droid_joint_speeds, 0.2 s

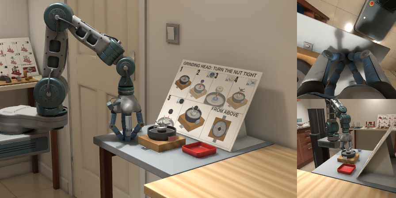R joints 56 -27 1 134 0 45 -99, 384 -272 19, 0 0 -100, 35 94 0, 20, tips 0 -19 157, 20 0 157, 0 20 158, -19 0 157. Torso joints 513. Base. Camera -410 -1645 523, 53 82 -22, 84 -54 0

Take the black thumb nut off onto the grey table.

[0.00, 0.00, -0.03, -0.01, 0.00, 0.03, 0.00, 0.97, 0.000, -0.051, 0.023, 0.080, 0.000, 0.043, 0.000, 0.084, 0.050, -0.075, 0.000, 0.045, 0.000, 0.000, 0.000, 0.00]
